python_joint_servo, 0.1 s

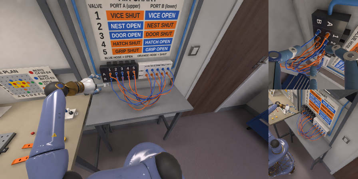R joints 81 -69 75 84 24 63 67, 521 265 258, 71 -52 -47, 20 -49 85, 65, tips 0 -41 146, 35 20 146, -35 20 146. Torso joints 425. Base. Head -10 41. Camera 23 137 618, 74 -13 -66, -18 -98 0
arm.servo_j([1.410, -1.201, 1.308, 1.469, 0.427, 1.092, 1.168])
arm.gripper.move(0.065)
arm.move_thumb(0.000, -0.041, 0.146)
arm.move_index(0.035, 0.020, 0.146)
arm.move_middle(-0.035, 0.020, 0.146)
torso.move(0.425)
base.move(0.000, 0.000, 0.000)
head.move(-0.176, 0.717)

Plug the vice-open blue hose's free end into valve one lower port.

arm.servo_j([1.390, -1.170, 1.264, 1.485, 0.462, 1.136, 1.250])
arm.gripper.move(0.066)
arm.move_middle(-0.036, 0.020, 0.146)
base.move(0.000, 0.000, -0.001)
